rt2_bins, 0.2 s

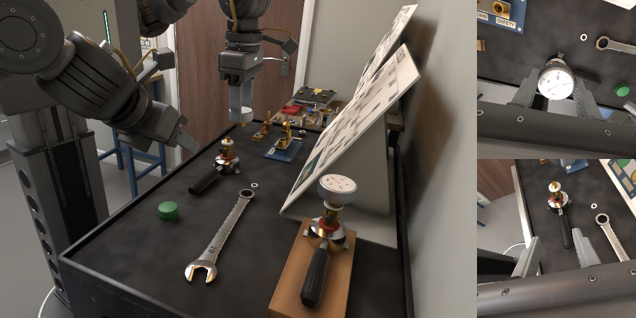R 491 -50 115, -5 74 -67, 100 7 0, 46. L 515 102 137, 1 0 -100, 24 -97 0, 49. Camera 845 -392 337, -49 74 -46, 82 57 4

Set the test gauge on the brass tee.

0 130 140 113 127 129 126 148 107 122 129 128 127 123 161
